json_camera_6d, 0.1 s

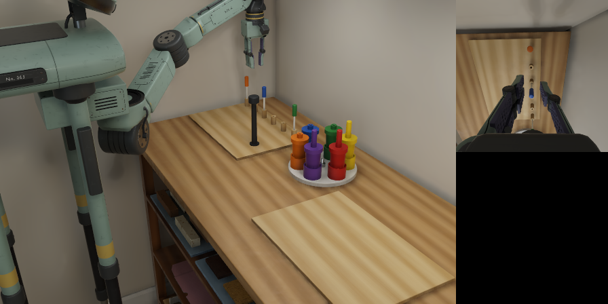R 98 -323 1827, 4 89 45, 91 -22 35, 30. Base. Camera 747, -3 -89 -45
{"arm": {"position": [0.098, -0.323, 1.827], "rotation": [-0.414, -0.393, 0.821, 0.909, -0.220, 0.354], "gripper": 0.030}, "base": [0.000, 0.000, 0.000]}

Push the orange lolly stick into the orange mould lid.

{"arm": {"position": [0.075, -0.328, 1.874], "rotation": [-0.431, -0.400, 0.809, 0.902, -0.223, 0.370], "gripper": 0.030}, "base": [0.000, 0.000, 0.000]}
